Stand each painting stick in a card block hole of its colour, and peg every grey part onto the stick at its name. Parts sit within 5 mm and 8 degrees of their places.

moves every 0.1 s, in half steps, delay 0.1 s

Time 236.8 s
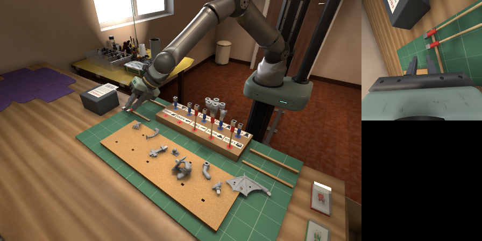C537 R446608410436576488565561546023e550521462

R498500509491534488500
R498500507489534488500
R496500509489532488500
R496500509490532486500
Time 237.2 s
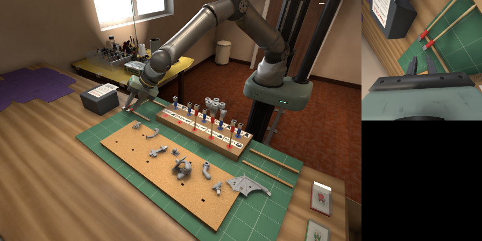C537 R446608412442581497579557522023e549524460

R498500507488532486500
R500500506489534488500
R498500507489534488500
R498500507488532486500
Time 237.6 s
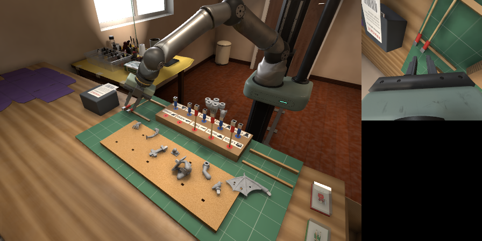C537 R445608413450586504586550497023e546528459

R498500507488532486500
R500498506489532488500
R499502504489532488500
R500500506488532486500
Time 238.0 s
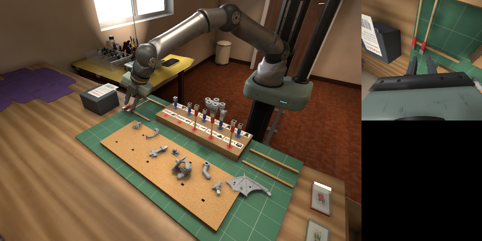C537 R445608414460591507587540471023e543534458

R500500506488532486500
R497502505488530486500
R497510503491524490500
R495516503494518493500
